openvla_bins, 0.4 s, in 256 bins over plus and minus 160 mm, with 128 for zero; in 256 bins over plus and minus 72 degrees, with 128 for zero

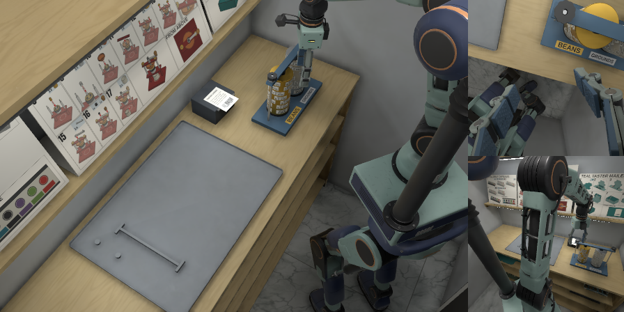R 206 -255 1354, 0 58 81, -1 -81 58, 80. Base. Camera 1252, 0 -59 -81

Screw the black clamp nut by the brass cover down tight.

135 131 126 128 128 128 148 128 128 128
